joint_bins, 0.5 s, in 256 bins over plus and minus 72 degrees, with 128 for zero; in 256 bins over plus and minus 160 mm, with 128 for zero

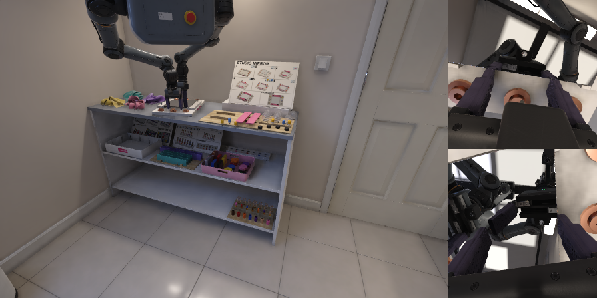R joints 72 15 -105 52 -68 9 -109, 527 -150 872, -17 10 -98, 83 -52 -20, 94. L joints 60 4 -99 82 -67 -34 130, 382 -60 863, 13 -8 -99, -53 -85 0, 77. Torso joints 712. Base. Camera -1035 220 1239, 82 -37 -44, -41 -91 1

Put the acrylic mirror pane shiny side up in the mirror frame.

128 128 128 128 128 128 128 255 128 129 128 129 128 127 128 207 128 128 128 128
